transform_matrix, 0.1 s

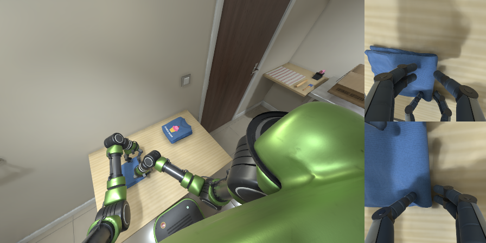R 437 63 882, 16 10 -98, 4 -99 -9, 33, tips 0 -26 145, 12 25 147, -12 24 147. L 551 78 926, -8 16 -98, 1 -99 -16, 33, tips 0 25 145, 12 -24 147, -12 -24 147. Base. Camera 99 -38 1737, 54 -32 -78, -50 -86 0
right matrix: 0.985 0.044 0.165 0.437 0.028 -0.995 0.097 0.063 0.168 -0.091 -0.982 0.882; gripper: 0.033; thumb: 0.000 -0.026 0.145; index: 0.012 0.025 0.147; middle: -0.012 0.024 0.147
left matrix: 0.996 0.010 -0.085 0.551 0.024 -0.987 0.159 0.078 -0.082 -0.160 -0.984 0.926; gripper: 0.033; thumb: 0.000 0.025 0.145; index: 0.012 -0.024 0.147; middle: -0.012 -0.024 0.147
base: 0.000 0.000 0.000

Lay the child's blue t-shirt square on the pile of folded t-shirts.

right matrix: 0.985 0.044 0.165 0.437 0.029 -0.995 0.095 0.063 0.168 -0.089 -0.982 0.882; thumb: 0.000 -0.025 0.145; index: 0.012 0.025 0.146
left matrix: 0.996 0.010 -0.085 0.551 0.024 -0.987 0.159 0.074 -0.082 -0.161 -0.984 0.911; thumb: 0.000 0.025 0.146; index: 0.012 -0.025 0.147
